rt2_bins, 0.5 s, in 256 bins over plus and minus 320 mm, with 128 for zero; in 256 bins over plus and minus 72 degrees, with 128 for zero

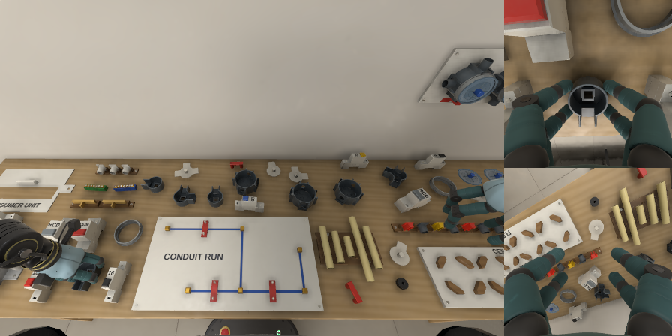R 303 -438 1069, 0 0 -100, 43 90 -1, 57, tips 19 -37 131, 19 36 131, -19 37 131, -19 -36 131. L 258 429 873, 1 0 -100, -6 -100 0, 37, tips 19 26 131, 19 -27 131, -19 -26 131, -19 27 131. Base. Head 0 52. Camera 126 0 1477, 61 0 -79, 0 -100 0

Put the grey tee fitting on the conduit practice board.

0 129 128 127 128 128 127 123 128 128 128 128 128 128 128 128 128 128 128 128 128 128 129 128 128 128 215 128 124 127 128 135 126 128 135 126 128 121 126 128 128 128 128 128
